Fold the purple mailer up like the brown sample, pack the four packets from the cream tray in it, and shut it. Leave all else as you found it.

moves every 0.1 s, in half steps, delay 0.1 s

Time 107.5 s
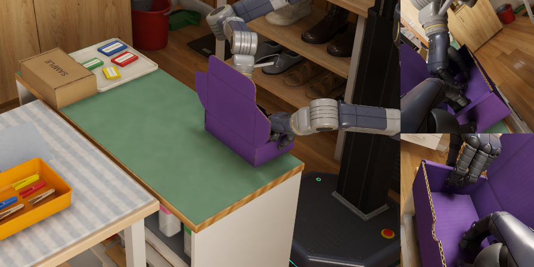C536 R533771632500600499491499400016t516533624i524564625m506565625r490540566l478539559e520740732 L555764604489598514560517422005t515458623i523438625m506438625r490460565l479461558e645741588

R501506502t498495501 Lm499512495r500500497
R501490502t498494501i500503501 Lr500500497l501500498
R496482499t498493501 L497498497500498500500r500500497l500500498
R489484493t499497500i500501500 L491498494500494500500r500500497l500500498
R481494487t500500499i500499499 L485498488500488500500
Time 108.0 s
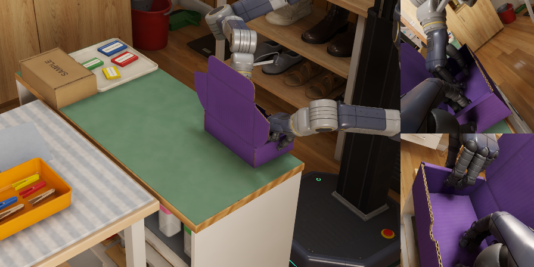C536 R532769631500600500491500400023t515528625i524567626m506565625r490540566l478539559e519739731 L554764603489598514561517423004t515458623i524439625m506439625r490460561l479460555e645741588

R473498478i500498499 L475500483500484500500r500499497l500499498
R469498477 L474500481500484500500
R474500481t500501500 L477500484500486500500
R484500490 L487500493498490501500t501489496i499505499m500506498e497494495
L496498499t500499500i500499500m500501500r500501501l500501501
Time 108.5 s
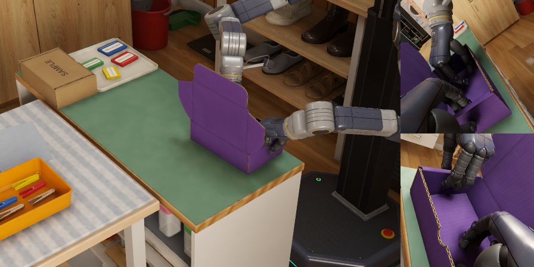C536 R525769625500600500492500400022t515529624i524565625m506565625r490540566l478539559e519737727 L548764598488598513571517432004t515458623i524439625m506439625r490459557l478459552e642740587

Lt500502500i500498500m500499500
Lt500503500i500497500m500497500
Lt500503500i500497500m500496500
Lt500510500i500494500m500494499r500500502l501500502
Lt500510500i500497500m500496499r500500503l501501504
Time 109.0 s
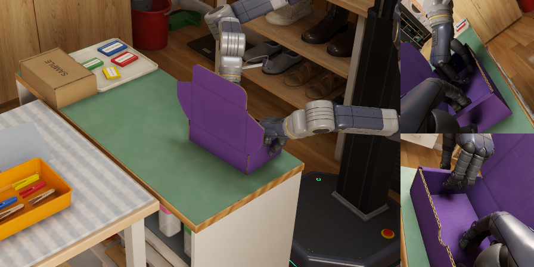C536 R525769625500600500492500400021t515529624i524565625m506565625r490540566l478539559e519737727 L548764598487599511572517432012t515462624i524435625m506435626r490460559l478460553e643740587

Li500499500m500500499r500501503
Lt500504500i500502500m500502500r500500502l500501504
Lr500500502l500500502
R502504499 Li500501500r500500502l500500502
R507516496 Lt500501500r500500502
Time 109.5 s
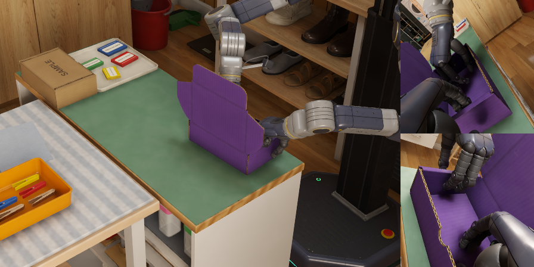C536 R525769625500600500492500400021t515529624i524565625m506565625r490540566l478539559e519737727 L548764598487599511572517432023t515472624i524434625m506434625r490460563l478461558e643740587

R510524492e503504495 Lr500500502
R510526492
R508526494t501501500
Rt503503500 Lr500499501
hold
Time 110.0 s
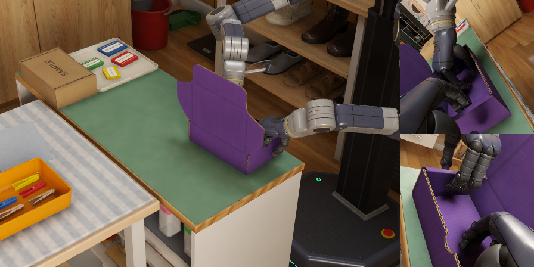C536 R526771623500600500492500400024t511525624i524564625m506565625r490540566l478539559e519737725 L548764598487599511572517432023t515472624i524434625m506434625r490460565l478461559e642740587

R502526501t505505500
Rt506506500
Rt507507500 L501476498501500498500
Rt507508500 L502434499497498495500
Rt508508500i500501501 L505420495502494499500t500501500i500499500m500499500
